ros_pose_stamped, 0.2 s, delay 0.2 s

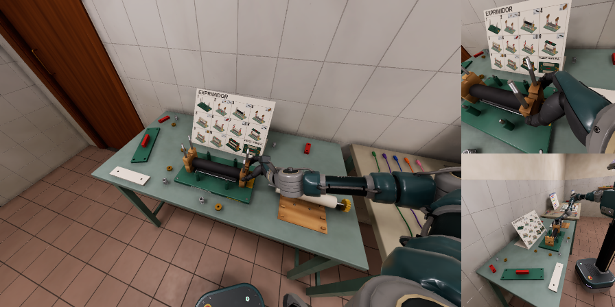R 510 -167 98, 34 62 -71, 87 -48 0, 75, tips 16 1 125, 24 92 126, 6 92 125, -10 43 56, -22 42 51. Base. Head -11 46. Camera 132 -20 614, 68 -14 -72, -20 -98 0
pose: {position: {x: 0.5101, y: -0.1669, z: 0.0978}, orientation: {x: -0.796, y: -0.468, z: -0.330, w: 0.196}}
gripper: {position: 0.0754}
thumb: {thumb_x: 0.0156, thumb_y: 0.0014, thumb_z: 0.1246}
index: {index_x: 0.0238, index_y: 0.0918, index_z: 0.1256}
middle: {middle_x: 0.0064, middle_y: 0.0917, middle_z: 0.1254}
ring: {ring_x: -0.0098, ring_y: 0.0429, ring_z: 0.0555}
little: {little_x: -0.0217, little_y: 0.0417, little_z: 0.0506}
base: {forward: 0.0000, left: 0.0000, turn_left: 0.000}
head: {pan: -0.199, tilt: 0.800}

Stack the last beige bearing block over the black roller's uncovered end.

pose: {position: {x: 0.4826, y: -0.2186, z: 0.1203}, orientation: {x: -0.815, y: -0.476, z: -0.286, w: 0.168}}
gripper: {position: 0.0821}
thumb: {thumb_x: 0.0155, thumb_y: -0.0033, thumb_z: 0.1245}
index: {index_x: 0.0238, index_y: 0.0964, index_z: 0.1255}
middle: {middle_x: 0.0064, middle_y: 0.0964, middle_z: 0.1253}
ring: {ring_x: -0.0099, ring_y: 0.0425, ring_z: 0.0564}
little: {little_x: -0.0214, little_y: 0.0417, little_z: 0.0507}
base: {forward: 0.0001, left: 0.0000, turn_left: 0.000}
